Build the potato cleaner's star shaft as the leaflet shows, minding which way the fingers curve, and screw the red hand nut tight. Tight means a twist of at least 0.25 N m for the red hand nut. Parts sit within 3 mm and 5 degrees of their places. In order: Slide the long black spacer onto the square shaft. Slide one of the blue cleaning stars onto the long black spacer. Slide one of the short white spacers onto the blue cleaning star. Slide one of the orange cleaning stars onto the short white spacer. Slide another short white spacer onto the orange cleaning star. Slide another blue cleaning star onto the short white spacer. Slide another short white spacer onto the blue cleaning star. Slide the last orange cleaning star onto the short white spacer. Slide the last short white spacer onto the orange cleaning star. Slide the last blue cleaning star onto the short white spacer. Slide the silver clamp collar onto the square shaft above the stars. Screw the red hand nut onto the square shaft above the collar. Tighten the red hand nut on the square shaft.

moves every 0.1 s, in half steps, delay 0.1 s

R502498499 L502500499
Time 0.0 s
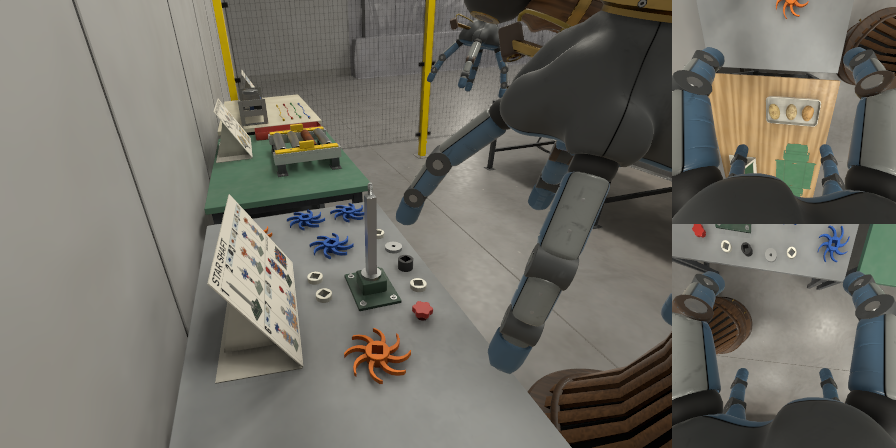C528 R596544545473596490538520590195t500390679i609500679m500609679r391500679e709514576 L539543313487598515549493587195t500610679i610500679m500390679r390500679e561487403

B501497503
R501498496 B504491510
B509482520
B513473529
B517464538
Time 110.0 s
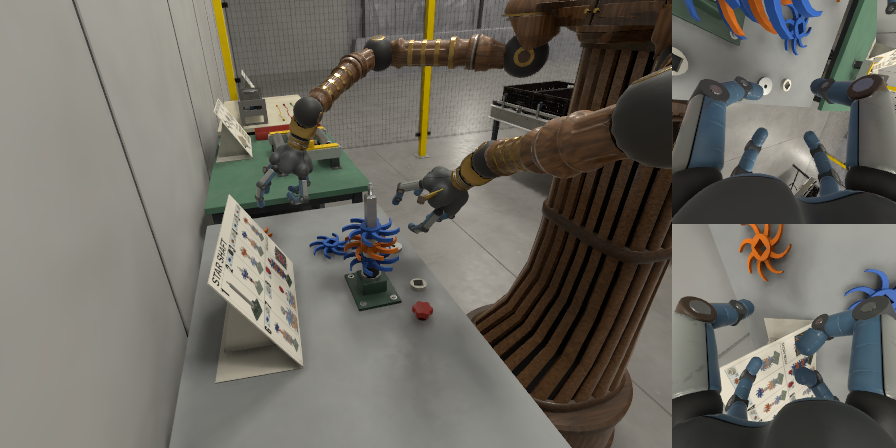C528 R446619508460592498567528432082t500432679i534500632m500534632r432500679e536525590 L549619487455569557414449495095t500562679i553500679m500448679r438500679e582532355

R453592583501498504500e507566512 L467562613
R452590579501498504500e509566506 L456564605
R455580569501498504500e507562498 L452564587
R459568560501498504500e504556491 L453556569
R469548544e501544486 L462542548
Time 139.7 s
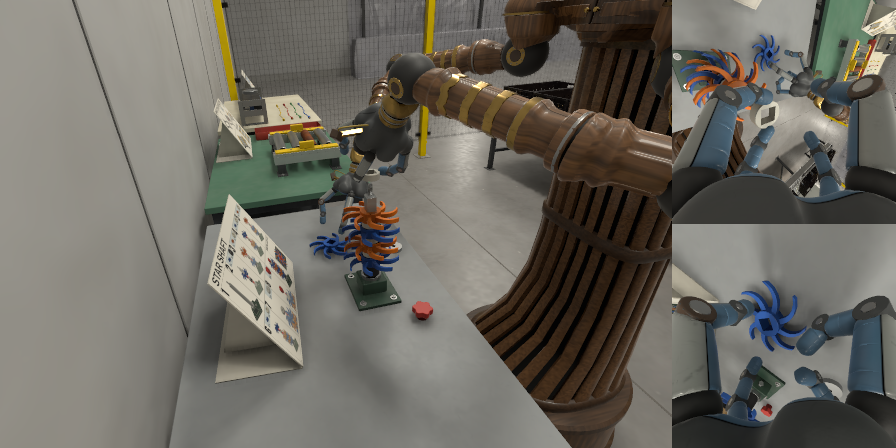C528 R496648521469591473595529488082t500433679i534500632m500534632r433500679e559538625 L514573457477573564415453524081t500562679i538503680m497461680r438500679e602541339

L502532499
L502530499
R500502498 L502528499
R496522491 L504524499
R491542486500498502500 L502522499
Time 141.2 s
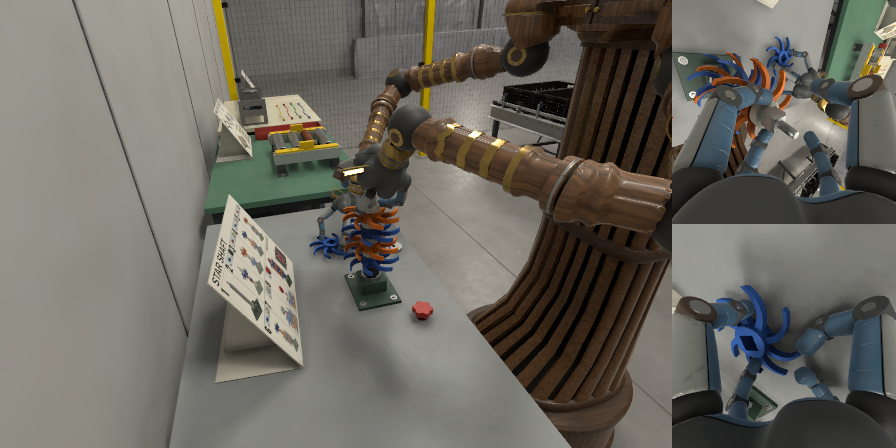C528 R494664519468591472595530490082t500433679i534500632m500534632r433500679e558550620 L514593457477574563415453523082t500562679i538504680m497461680r438500679e605552340

Li507500498m500493498
Li509500499m500491499
Li508498501m502492500
hold
Li502498501m502498501
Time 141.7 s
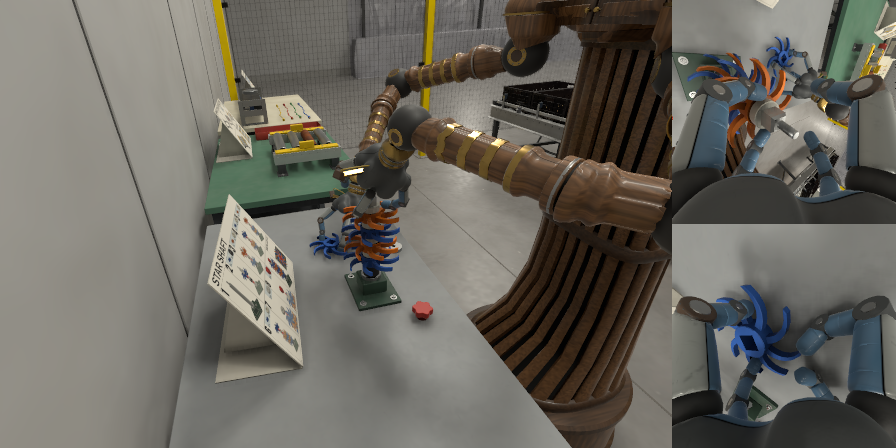C528 R494664518468591473595530490082t500433679i534500632m500534632r433500679e558550620 L514593457477574563415453523094t500562679i551502679m498449678r438500679e605552340

Li501498500
Lm501500500
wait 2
Rt500515500r513500500
hold
Rr512500499
Rt500510499r514500498
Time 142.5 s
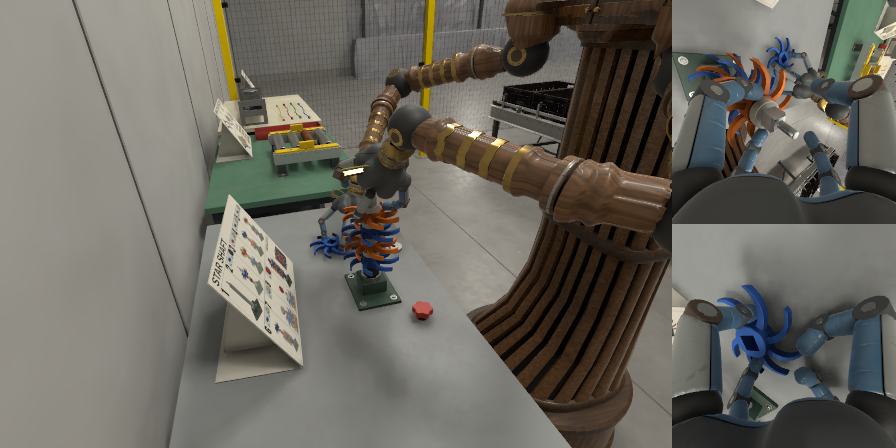C528 R494664518468591472595530490070t500444679i534500632m500534632r442501680e558550620 L514593457477574563415453523095t500562679i552500679m500448679r438500679e605552340

Rt500511499r515498497
Rt500512498r515496497
Rt500512498r516493496
Rt500511497r516490496
Rt500510496r517488496
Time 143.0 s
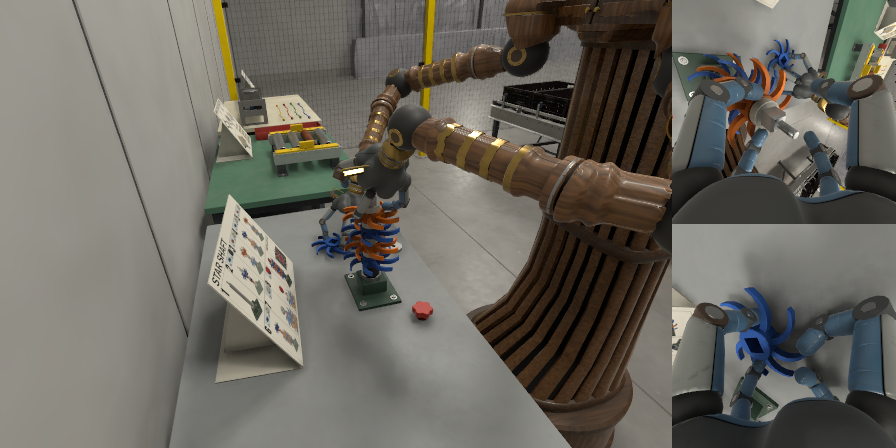C528 R494664518468591472595530489066t500449680i534500632m500534632r445504679e558550620 L514593457477574563415453523095t500562679i552500679m500448679r438500679e605552340

hold
hold
R502478500500502500500 L508488485
R502452499500504500500 L513478470500498500500
R503422488500508500500 L525470455498490491500e526472475
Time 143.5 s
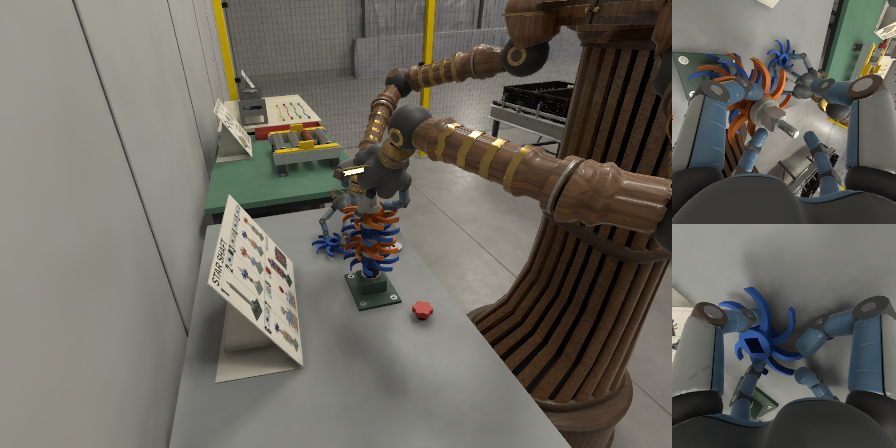C528 R494661519468591473595530488066t500449679i534500632m500534632r446503679e558547621 L515591455477574563415453523095t500562679i552500679m500448679r438500679e607551338

R507400481500512500500 L538472445497480479500e527458474
R509382469500518500500 L550486436495468470500e536454470
R512376458500522500500 L559502434492460463500e538456472
R513376447500524500500 L559516436491456461500e535456475
R514378442500526500500e459444455 L553526441489452460500e527454480
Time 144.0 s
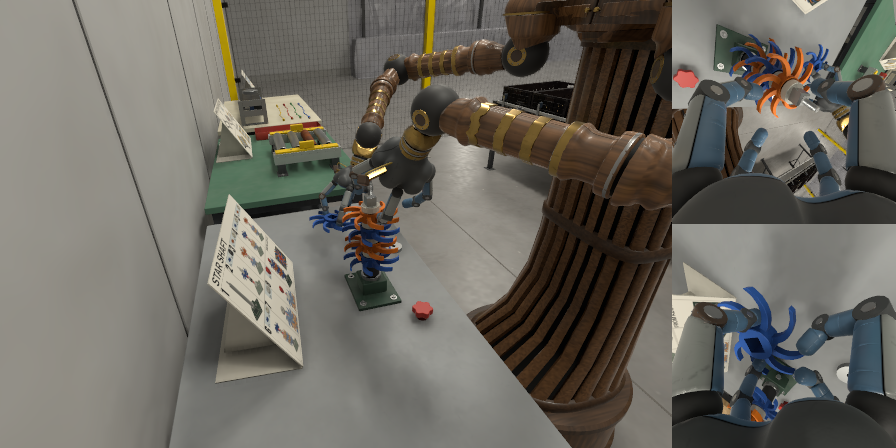C528 R496632511464591478592530474066t500449679i534500632m500534632r446503679e554534619 L527588439479582554403476499095t500562679i552500679m500448679r438500679e618539329

R515380436500528500500e454444444 L548532444488450462500e520456486
R519382430500528500500e450444433 L546536447488450466500e514462491
R524386426500528500500e449446422 L540540452487450468500e508462494
R525388422500530500500e449448412 L536540451485450470500
R528394416500528500500e451446398 L534544453484448472500
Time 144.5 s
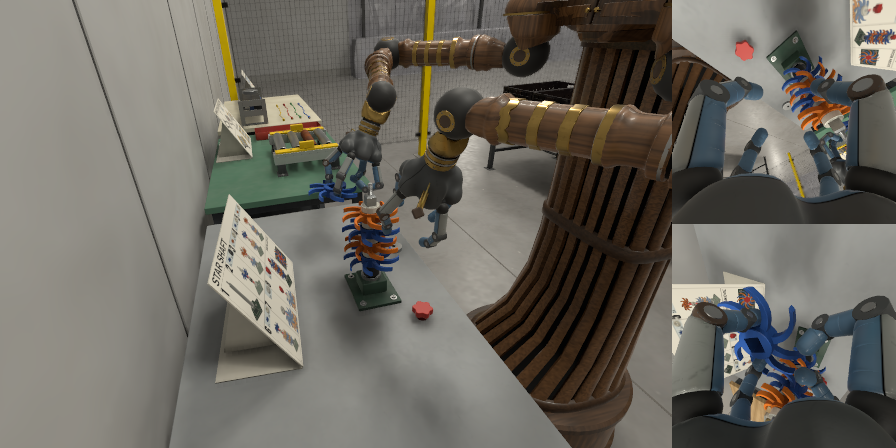C528 R501600494459591488581530450066t500449679i534500632m500534632r446503679e542518602 L539599424486592536411505454095t500562679i552500679m500448679r438500679e624528326

R532402409500526500500e453448386 L532546454483446475500
R540412403500526500500e458452375 L530550452483446477500
R546424396500524500500e464458368 L526552451482444479500
R553446389500522500500e469472355 L524556450482444481500
R560468387502518500500e477480357 L524560450481446485500
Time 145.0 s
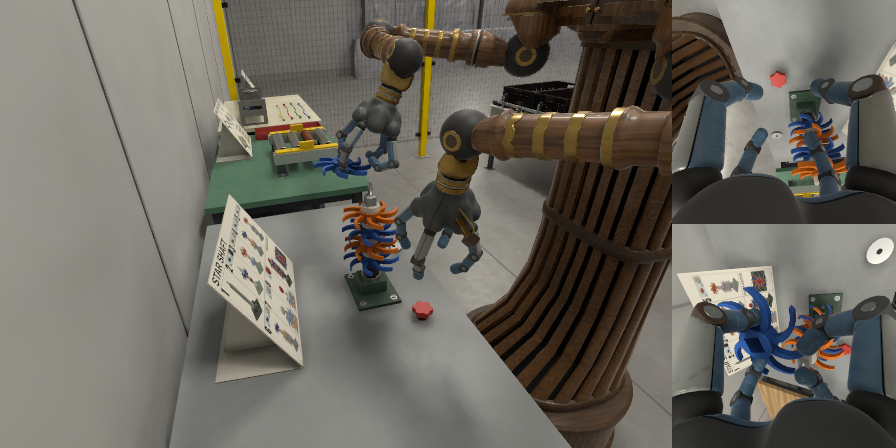C528 R510577468458591498567530431066t500449678i534500632m500534632r446503679e531506569 L547613409494598516449511415095t500562679i552500679m500448679r438500679e624524326

R558488397500510500500e486496369 L522562452482450489500
R552504414500504500500e492508395 L519558455483456492500
R541512440e497510425 L514546466487468493500
R529510464e499512452 L511534478491480496500
R514504483e499508477 L507518489494490499500
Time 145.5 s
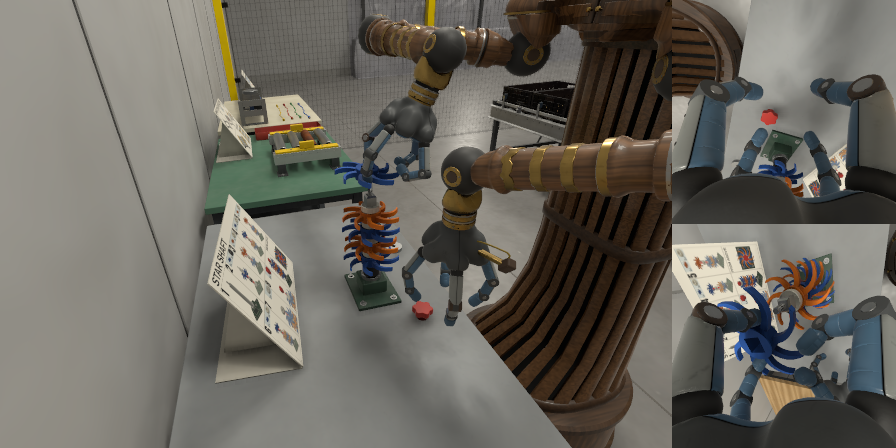C528 R523577444458591503561530427066t500449678i534500632m500534632r446503679e529506543 L552629396500600502487502401095t500562679i552500679m500448679r438500679e623527326

R505500497e499504494
Re500502500
hold
hold
hold
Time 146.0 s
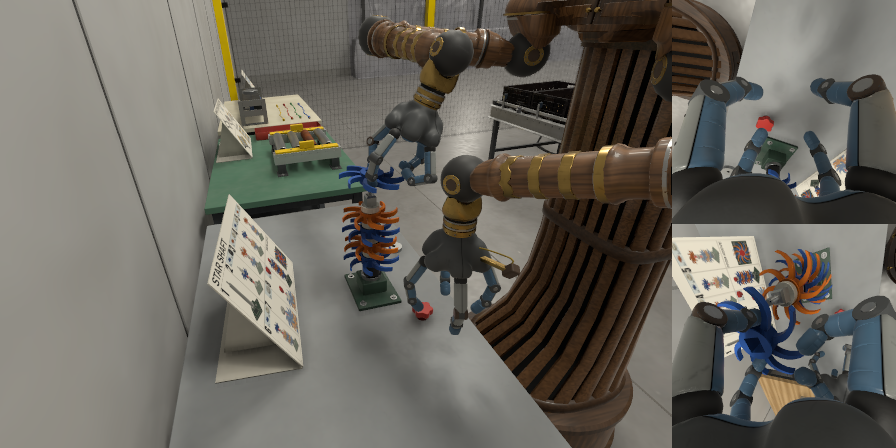C528 R524577443458591502562530427066t500449678i534500632m500534632r446503679e529506542 L552630395500600500490500401095t500562679i552500679m500448679r438500679e623527326

R503498505 L501498504
hold
hold
R501498504
hold
hold
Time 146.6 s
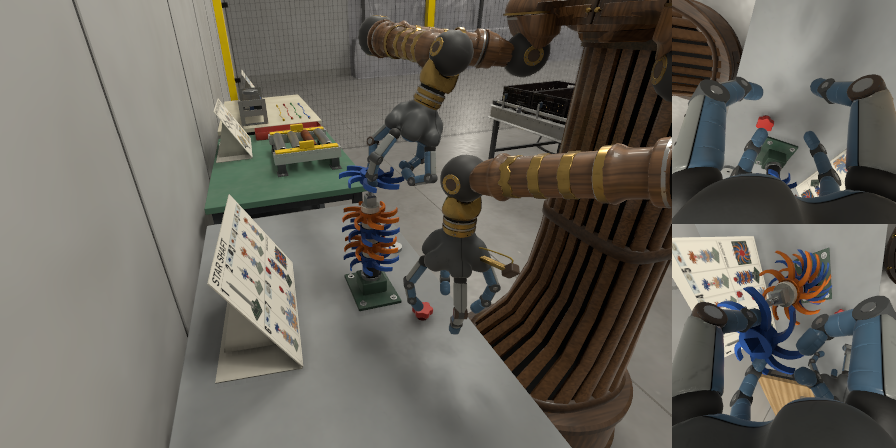C528 R524577443458591502562530427066t500449678i534500632m500534632r446503679e529506543 L552630395500600500490500401095t500562679i552500679m500448679r438500679e623527326

R502496525499502498500
R503496548499504496500
R501502556498506493500 L503496505
R499510547496506491500
R499520529496504491500
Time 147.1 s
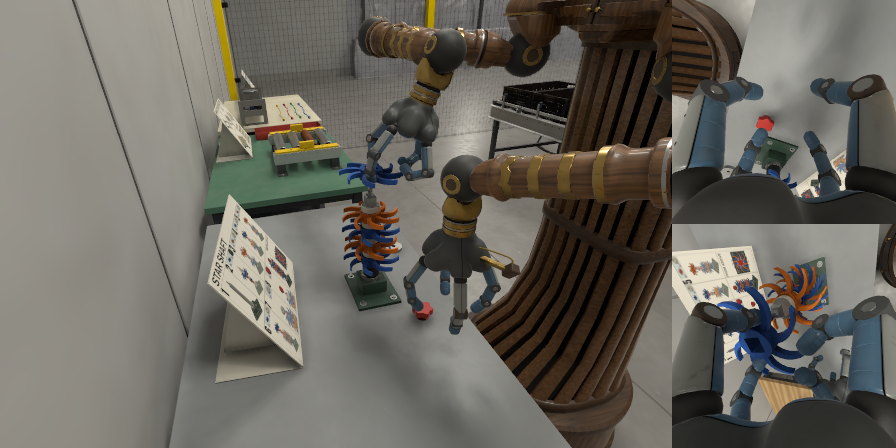C528 R525578452462592502560526425066t500449678i534500632m500534632r446503679e529509554 L552630396500600500490500401095t500562679i552500679m500448679r438500679e623527326

R502530511499504494500e497518512
R501534502
R502532499
R501530502
R501524504
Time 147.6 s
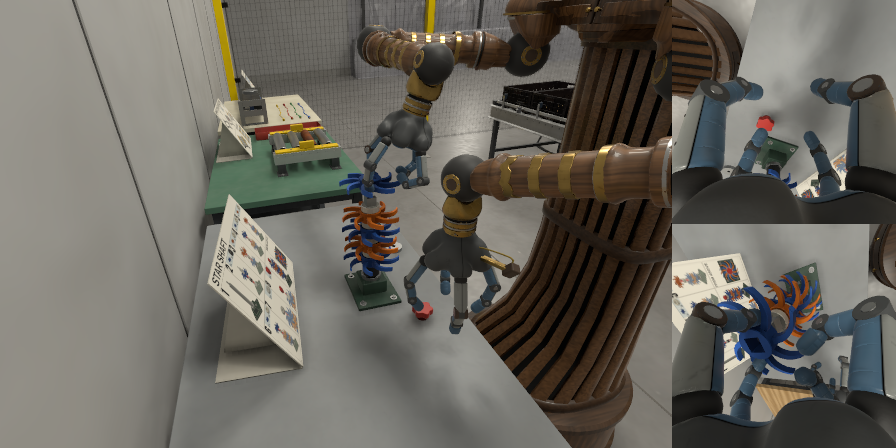C528 R524587454466594502560523423066t500449678i534500632m500534632r446503679e528514554 L552630395500600500490500401095t500562679i552500679m500448679r438500679e623527326

R503522505
R503524503
R501528502
R501528502
R501518502
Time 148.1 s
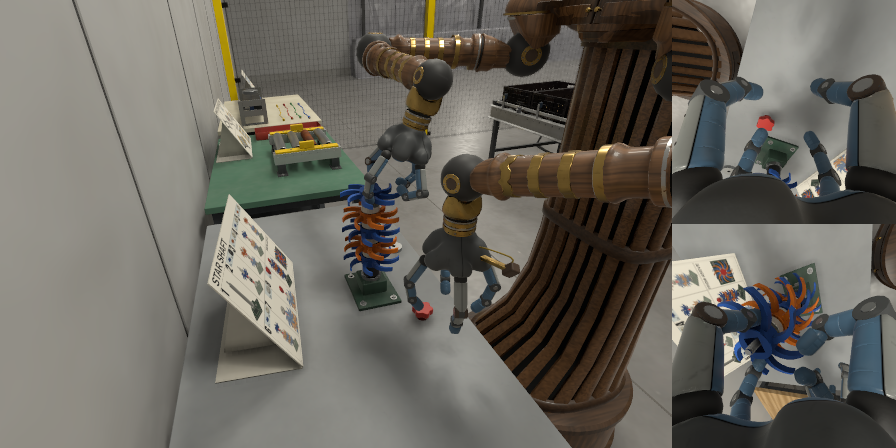C528 R524594454466594502560523423066t500449678i534500632m500534632r446503679e528518554 L552630396500600500490500401095t500562679i552500679m500448679r438500679e623527326

hold
hold
R501498502498500500500
hold
Rt500484500r487500500
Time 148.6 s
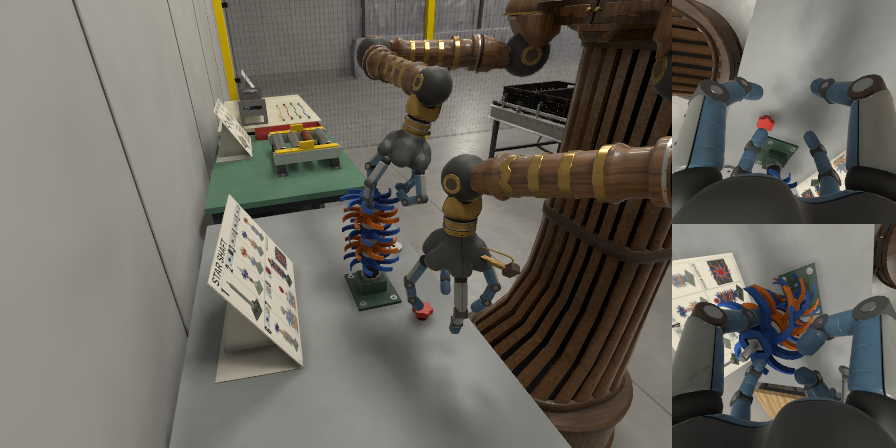C528 R524596454466594501560523423066t500449678i534500632m500534632r446503679e528519555 L552630396500600500490500401095t500562679i552500679m500448679r438500679e623527326

Rt500479500
Rt500477500r485500501
Rt500477498r484499501
Rr483498501
Rt500498500r483497500
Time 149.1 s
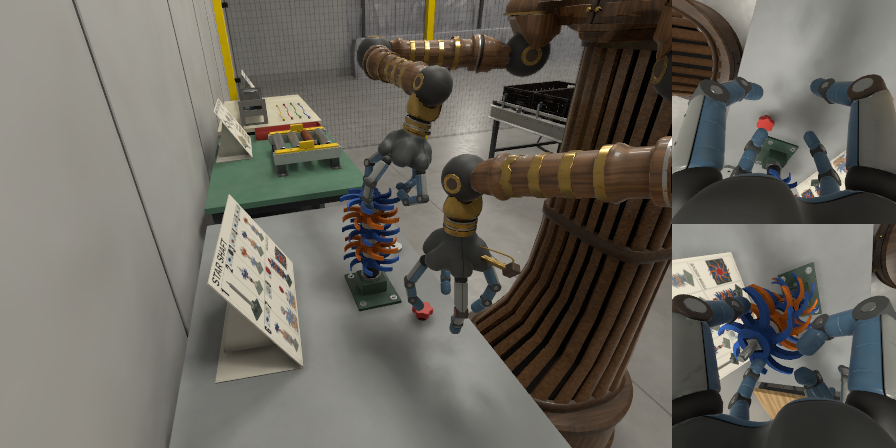C528 R525596454466594501560523423095t500420677i534500632m500534632r437504680e528519555 L552630396500600500490500401095t500562679i552500679m500448679r438500679e623527326

R498500501t500512502r483496500
Rt500515502r483496500
Rt500511501r483495500
Rt500512500r483495500
Rt500513499
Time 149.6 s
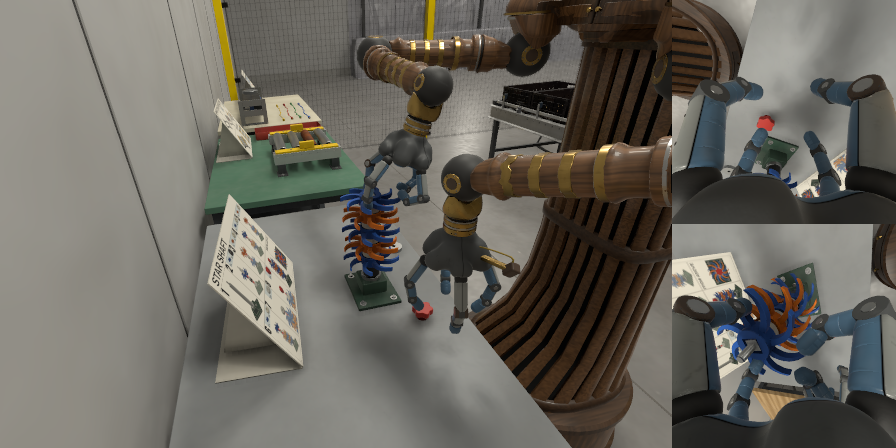C528 R525596454466594501560523423083t500432679i534500632m500534632r435503679e528519555 L552630396500600500490500401095t500562679i552500679m500448679r438500679e623527326

Rt500512498
Rt500505499
R496494501t500495500
R500482500t500491501e501482496
R506466499t500491501r483496500e501476496
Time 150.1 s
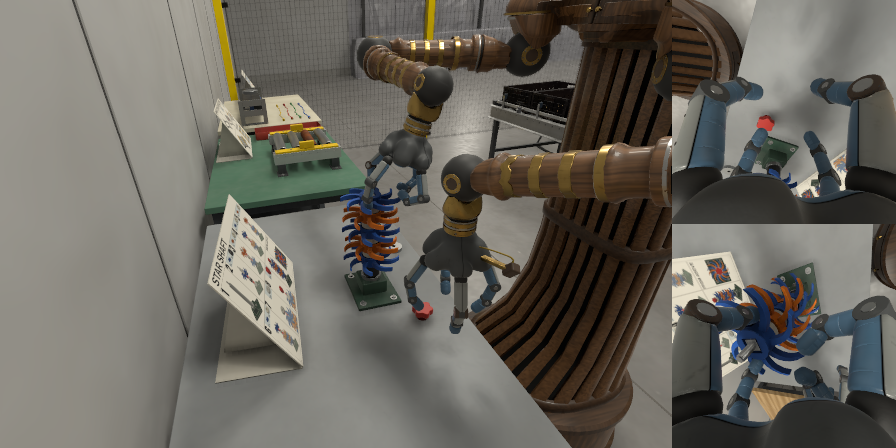C528 R525595454466594501560523424074t500441678i534500632m500534632r434502679e528518555 L552630396500600500490500401095t500562679i552500679m500448679r438500679e623527326

R508450502500500500500t500490501r486497500
R514444512502496499500t500495500r497499500 L501498502
R536448529503490495500t500499500r509502500
R561458547504482493500t500502500r511501500
R580482569504476491500r509501499e507488563
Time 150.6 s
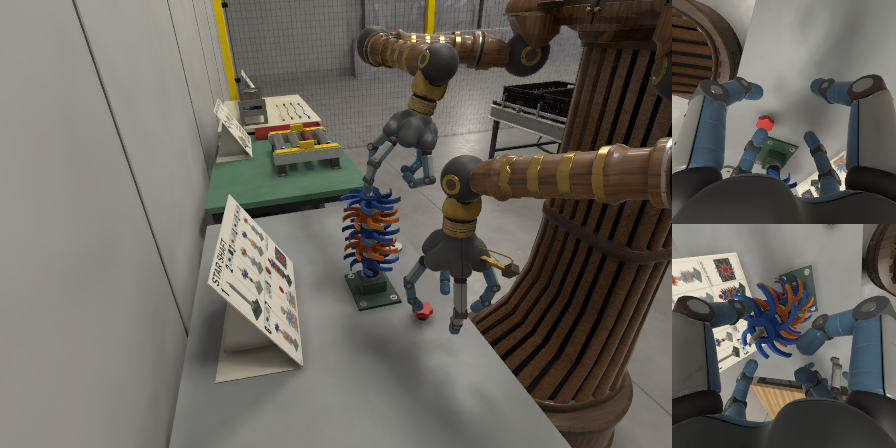C528 R531583458468595500565522427083t500431679i534500632m500534632r426500680e529511560 L552630395500600500490500401095t500562679i552500679m500448679r438500679e623527326

R586510587505470487500e511508575
R576542594506464485500e514532594
R557570596506462483500r501500500e520552597
R533592592508462483500e525560603
R510604585508460483500e530564596
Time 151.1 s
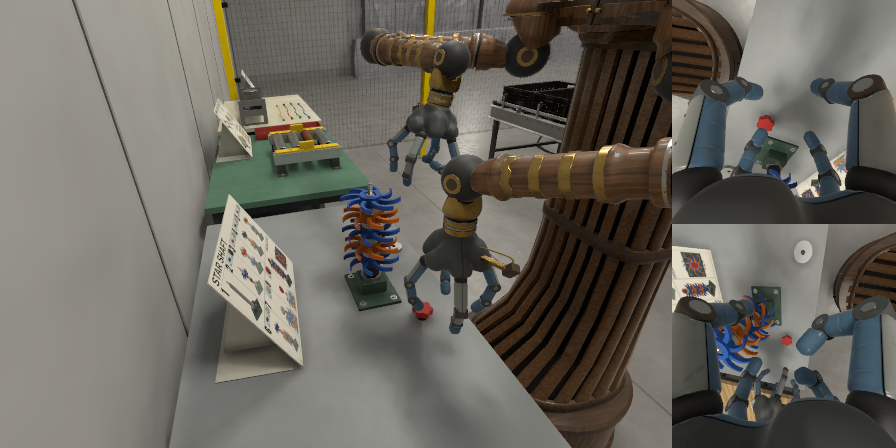C528 R550592481480598497586516452082t500432679i534500632m500534632r432501679e534519585 L552630396500600500490500401095t500562679i552500679m500448679r438500679e623527326

R492612574508460483500e535566587 Le493502502
R476612566506462483500e535556570
R467616560506466485500e531552553
R461614552505470489500
R459604544504474491500
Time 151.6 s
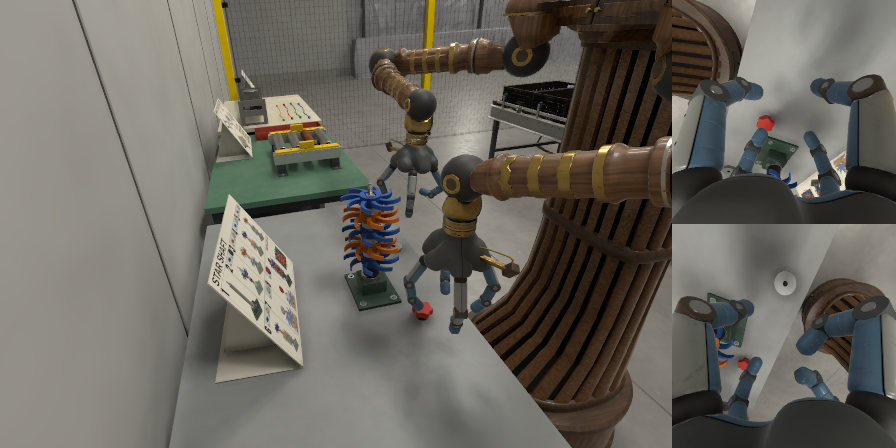C528 R545624499496600498599504487082t500432679i534500632m500534632r432500679e543535603 L552630396500600500490500401095t500562679i552500679m500448679r438500679e623527326

R462590536503482495500
R471566526502490499500
R482544516
R492520508500500502500
hold
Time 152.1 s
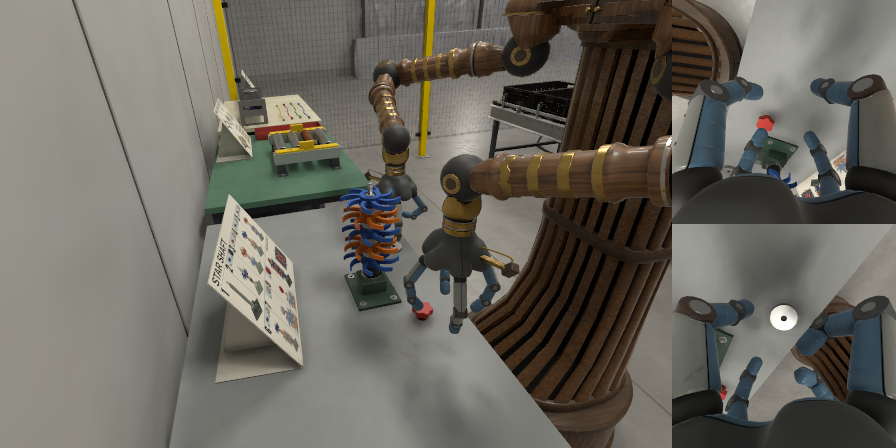C528 R537644506500600501600500499082t500432679i534500632m500534632r432500679e545542605 L552630396500600500490500401095t500562679i552500679m500448679r438500679e623527326

hold
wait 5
R502500500
hold
hold
R502498500
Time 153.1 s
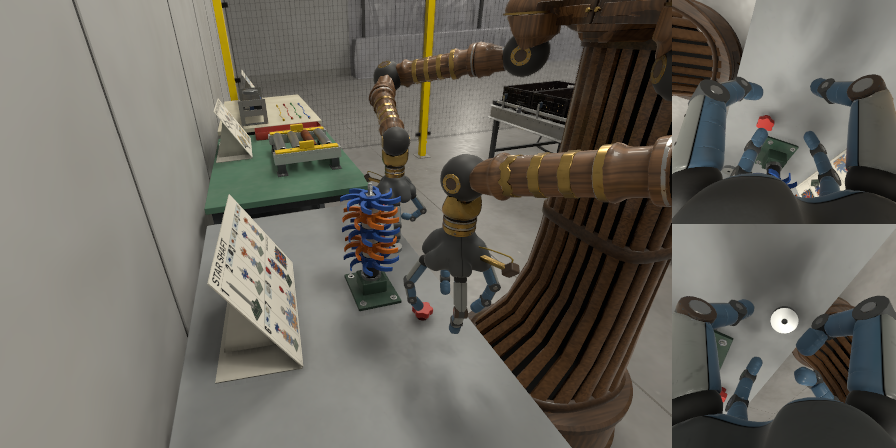C528 R537644506500600500600500499082t500432679i534500632m500534632r432500679e545542605 L552630396500600500490500401095t500562679i552500679m500448679r438500679e623527326

Rt500498501i501500505m500501505r498500501
Rt500492502i512500525m500511525r488500502
Rt500473503i540500544m500540544r479500502
Rt500465500i559500538m500559538r466500500
Rt500473498i556500519m500556519r475499499
Rt500487498r483499498
Rt500493499i514500499m500513500r491500498
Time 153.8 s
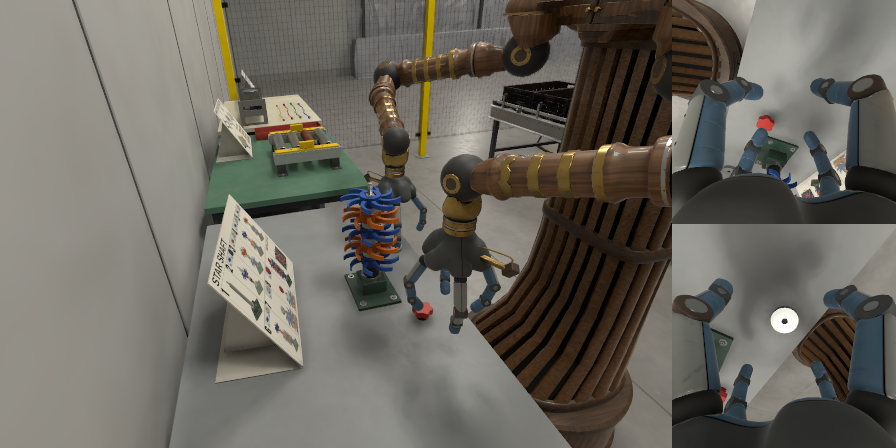C528 R537644506500600500600500499183t500395680i598500681m500598680r397500681e545542605 L552630396500600500490500401095t500562679i552500679m500448679r438500679e623527326

Rt500496499i508500498m500508498
Rt500497499m500506499
Rt500498499
Rt500499500
Rt500506501i492500502m500493501r507500501
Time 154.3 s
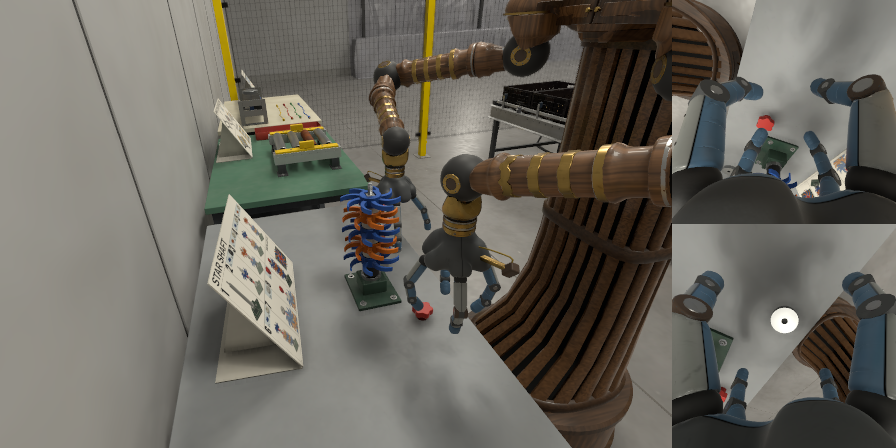C528 R537644506500600500600500499195t500389679i609500679m500610679r391500679e545542605 L552630396500600500490500401095t500562679i552500679m500448679r438500679e623527326

Rt500528508i482500505m500482505r518500505
Rt500528508i482500505m500482505r518500505
Rt500528506i482500504m500482504r518500504
Rt500516502i482500503m500482503r518500503
Rt500510500i482500502m500482502r518500502
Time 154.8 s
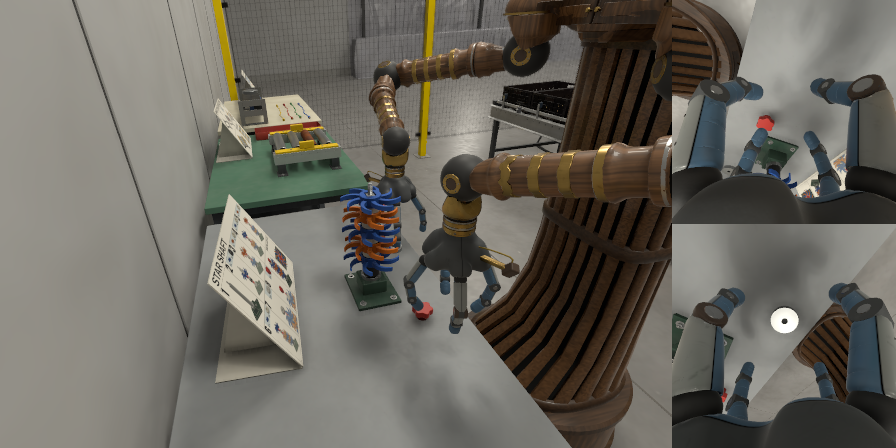C528 R537644506500600500600500499145t500423688i587500684m500588684r413500684e545542605 L552630396500600500490500401095t500562679i552500679m500448679r438500679e623527326

Rt500507499i482500501m500482501r518500501
Rt500506498i483500500m500483500r517500500
Rt500509498i487500499m500487499r513500499
Rt500511497i491500499m500490499r509500499
Rt500512496i493500498m500493498r507500498
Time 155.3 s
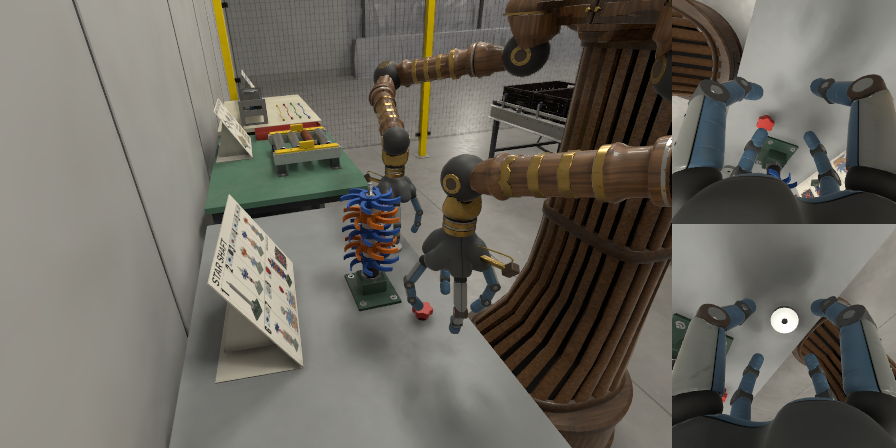C528 R537644506500600500600500499109t500435686i563500685m500564685r437500686e545542605 L552630396500600500490500401095t500562679i552500679m500448679r438500679e623527326

Rt500511496i494500498m500494498r506500498
Rt500509496i495500498m500495498r505500498
R502512500t500506497i495500498m500495498r505500498
R502538500i495500497m500495497r505500497
R504556501i495500497m500495497r505500497
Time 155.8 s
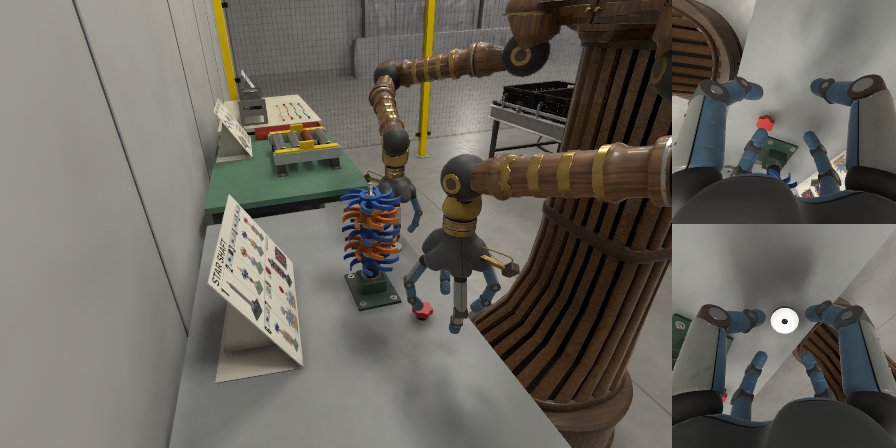C528 R537646506500600500600500499081t500453679i553500682m500553682r447500682e545544605 L552630396500600500490500401095t500562679i552500679m500448679r438500679e623527326

R504558501i496500497m500495497r505500497e500532490
R502552500
R502542500
R502526500
R504512501
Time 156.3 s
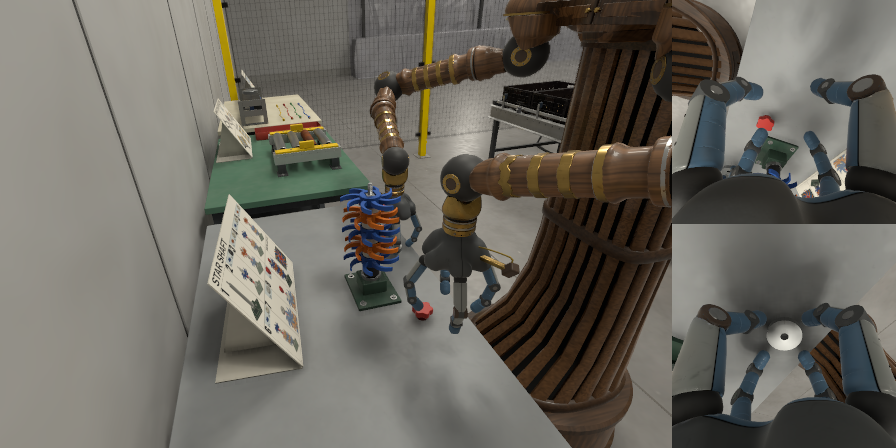C528 R537660506500600500600500499075t500453679i547500679m500547679r453500679e545551603 L552630396500600500490500401095t500562679i552500679m500448679r438500679e623527326

hold
Rt500499500r499500501
Ri500501500m501501501
R501502502500498500500t500506500i495501500m500495500r505500500
Rt500512500i489500500m500490500r510500500
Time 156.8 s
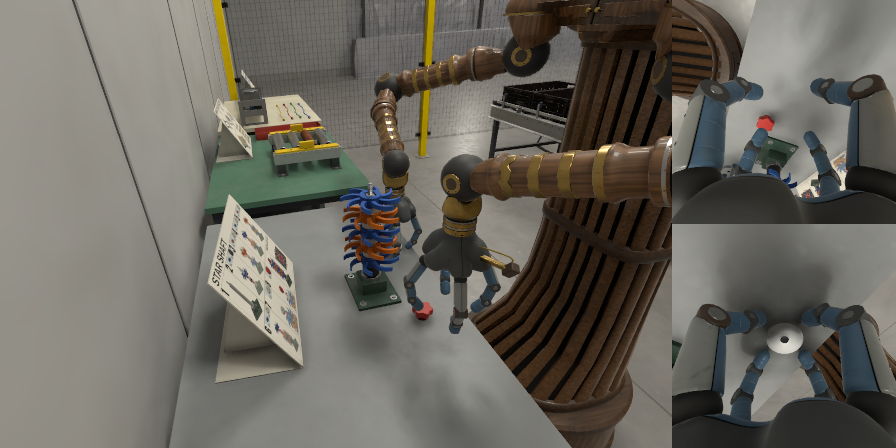C528 R538661506500600500600500499073t500454679i546500679m500546679r454500679e546552603 L552630396500600500490500401095t500562679i552500679m500448679r438500679e623527326

R501502502500500500500t500512500i489500500m500488500r512500500
Rt500512500i489500500m500489500r512500500
Rt500511500i488500500m500489500r512500500
Rt500505497i493500497m500493497r506500497
Rt500516491i477500488m500476488r522500488
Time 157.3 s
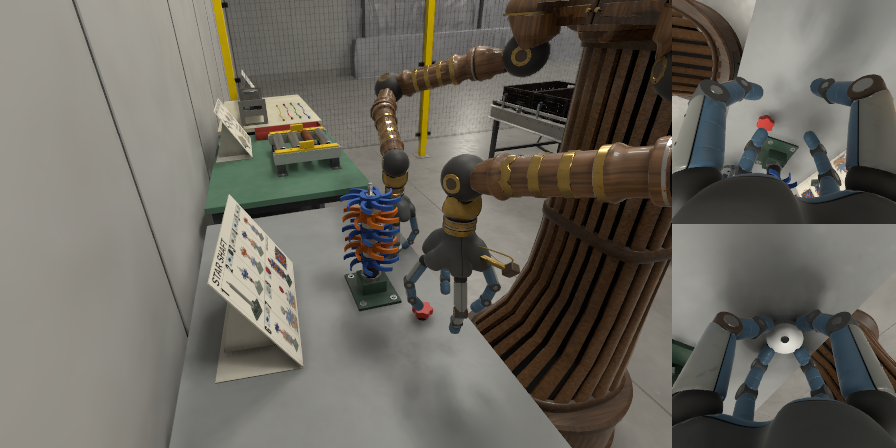C528 R537660506500600500600500499051t500466681i536500680m500537680r465500680e546552603 L552630396500600500490500401095t500562679i552500679m500448679r438500679e623527326

Rt500526484i463500477m500462477r536500477
Rt500529483i460500475m500460475r539500475
Rt500528484r538500477
Ri461500476
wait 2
R502480500
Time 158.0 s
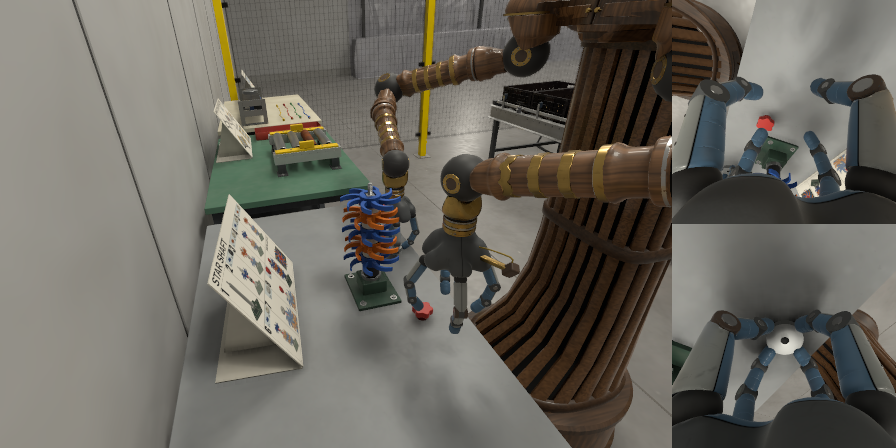C528 R538661506500600500600500499048t500467678i535500678m500535678r467500678e546552603 L552630396500600500490500401095t500562679i552500679m500448679r438500679e623527326

R502456500
R503428497500498500500
R502406492500494500500
R504388484500492500500e485434494
R503378478500492500500e482426488
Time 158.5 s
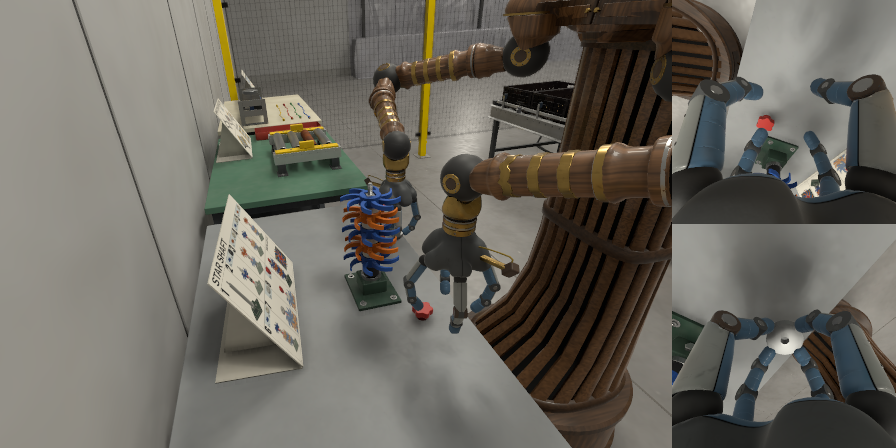C528 R538641504499600500600501503048t500467678i535500678m501535678r467500678e544540604 L552630396500600500490500401095t500562679i552500679m500448679r438500679e623527326

R503376470500492500500e480424479
R501376463500492498500
R500378459500490498500
R497380454500490498500
R494384447500490500500t500527485i461501476r537498478e479438450
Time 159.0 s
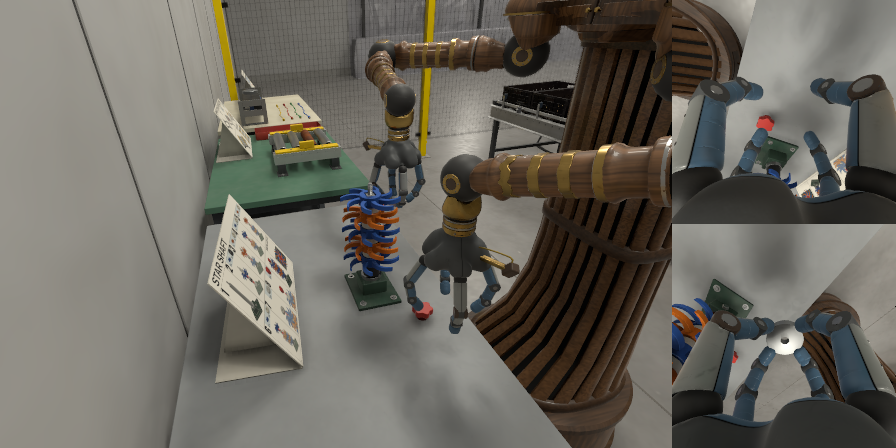C528 R538607494500600500599500511048t500467678i535500678m501535678r467500678e539521597 L552630396500600500490500401095t500562679i552500679m500448679r438500679e623527326

R492388440500490500500e479436441
R487392433500490500500e479444433
R481398425500490498500e479452425
R473412415500490498500e478462412
R468428410500492500500e479472407
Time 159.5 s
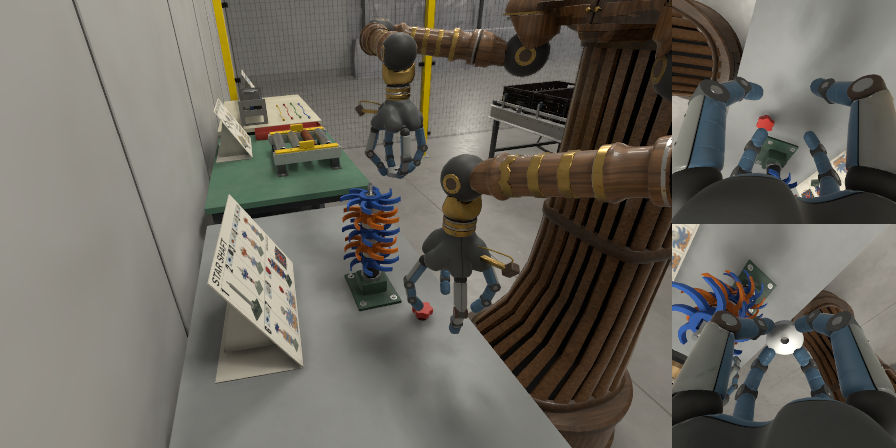C528 R532580474500600500598500521048t500467678i535500678m500535678r467500678e534506578 L552630396500600500490500401095t500562679i552500679m500448679r438500679e623527326

R468454412500494502500e482484411
R468478420498496501500e485498416
R475496441498496500500e490506440
R482502463
R491502486
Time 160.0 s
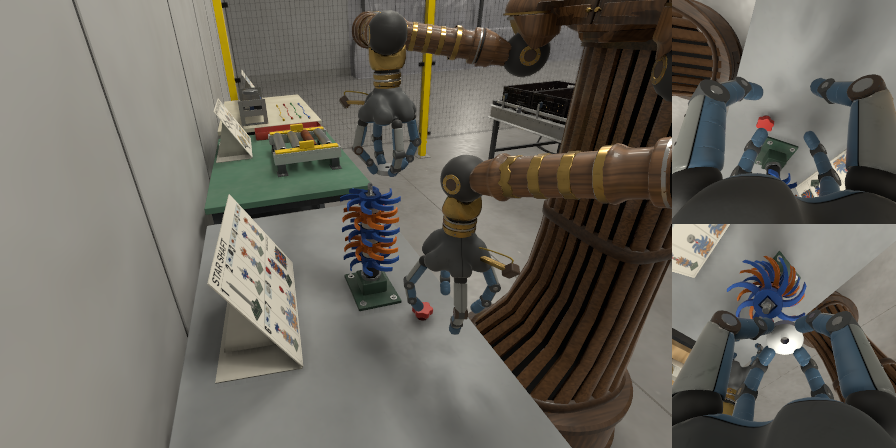C528 R524574455501600500597499525048t500467678i535500678m500535678r467500678e530504559 L552630395500600500490500401095t500562679i552500679m500448679r438500679e623527326

hold
hold
R501498502500500502500
R498498501
R481498502
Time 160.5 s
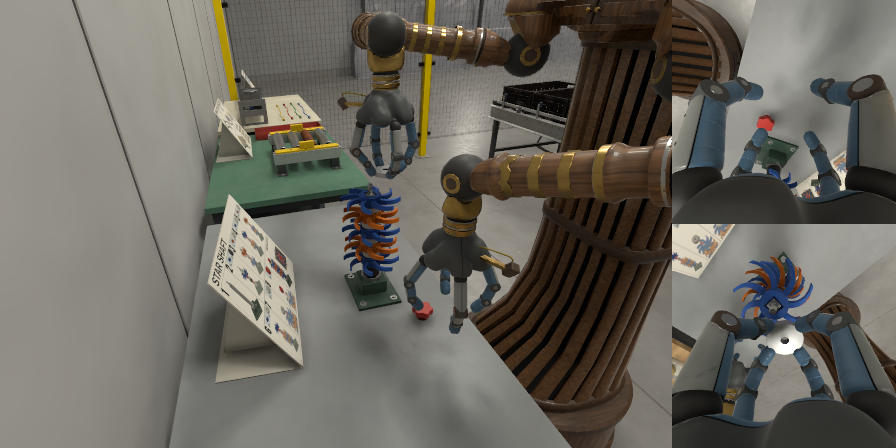C528 R524574454500600500597500525048t500467678i535500678m500535678r467500678e530504558 L552630396500600500490500401095t500562679i552500679m500448679r438500679e623527326

R462500503
R458508502
R467516502500500502500
R481520502e498510493
R495518503e499508498
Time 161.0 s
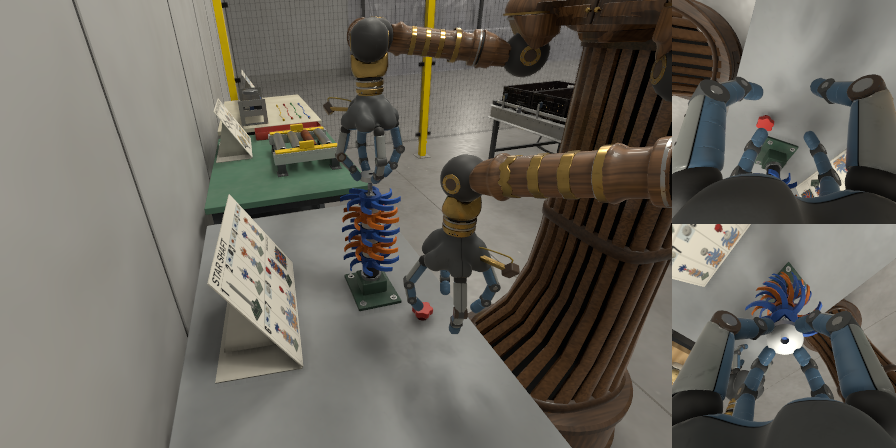C528 R515578454500600500597500525048t500467678i535500678m500535678r467500678e529507558 L552630396500600500490500401095t500562679i552500679m500448679r438500679e623527326

R503514505e499508498
R503510503
R501508502
R501508502
R501508502i461502476
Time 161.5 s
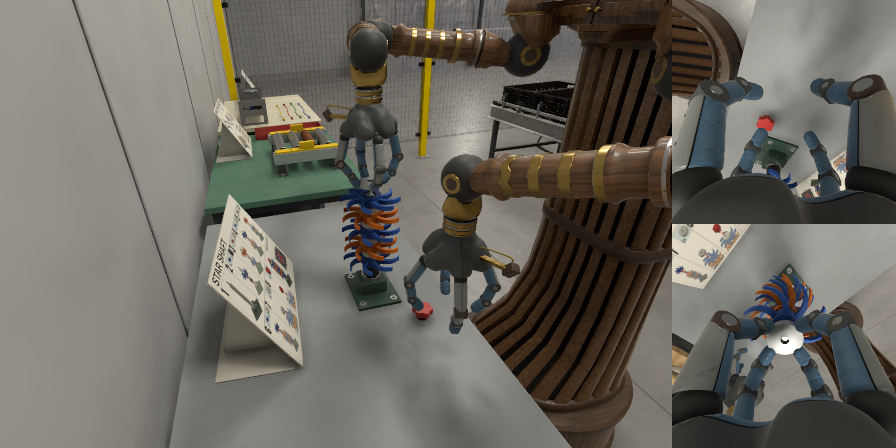C528 R515581454499600500597501525048t500467678i535500678m500535678r467500678e529508558 L552630396500600500490500401095t500562679i552500679m500448679r438500679e623527326

R501508502
R503508503
R503508503
R501508502
R501508502
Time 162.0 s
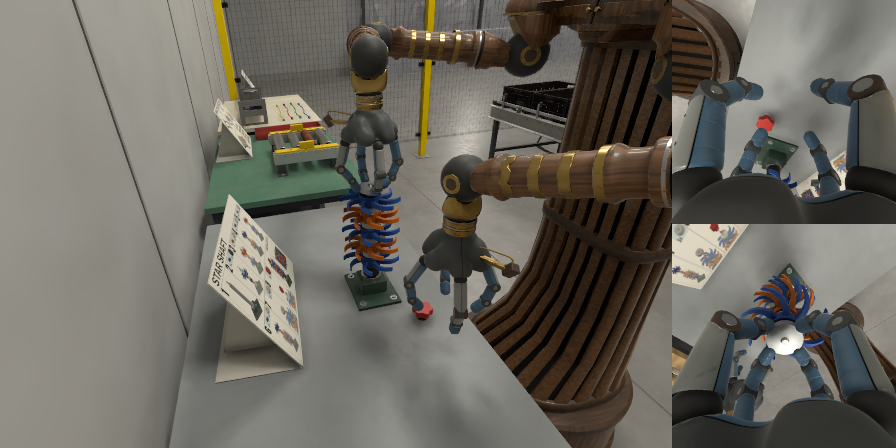C528 R515585454499600500597501525048t500467678i535500678m500535678r467500678e529510558 L552630396500600500490500401095t500562679i552500679m500448679r438500679e623527326

R501508502
R501508502
R501504502
hold
hold
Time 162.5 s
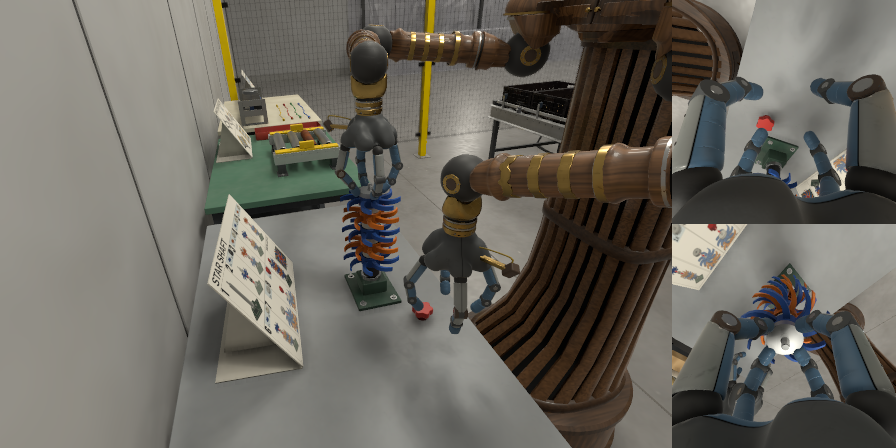C528 R515587454499600500597501525048t500467678i535500678m500535678r467500678e529512558 L552630396500600500490500401095t500562679i552500679m500448679r438500679e623527326

R501500502t500514494i479501490m500478490r520499491
Rt500501500i499500500m500499500r501500500
Rt500499500i501500500m500501500r499500500
Rt500499500i501500500m500501500r499500500
Rt500499499i501500499m500501499r499500499
Rt500498499i502500499m500502499r498500499
Rt500491500i508500500m500508500r491500500
Ri508500501m500508501
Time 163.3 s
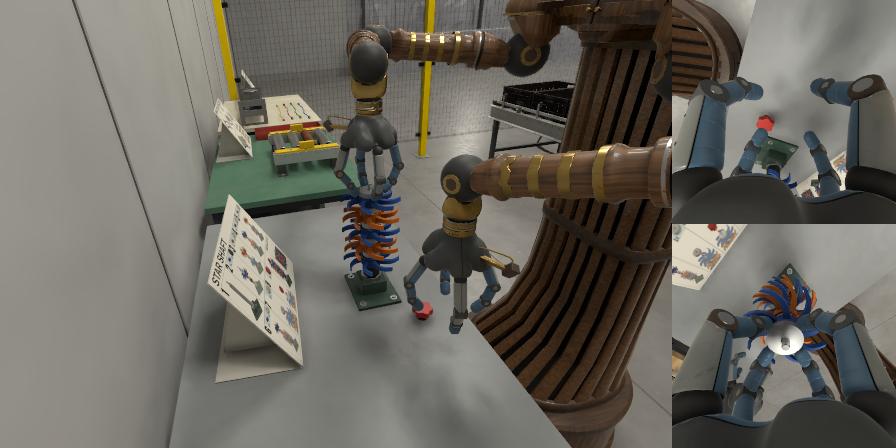C528 R515587454499600500597501525059t500461678i540500678m500540678r462500678e529512558 L552630396500600500490500401095t500562679i552500679m500448679r438500679e623527326

Ri505500501m500505501
Rm500501500
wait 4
R503498505
hold
hold
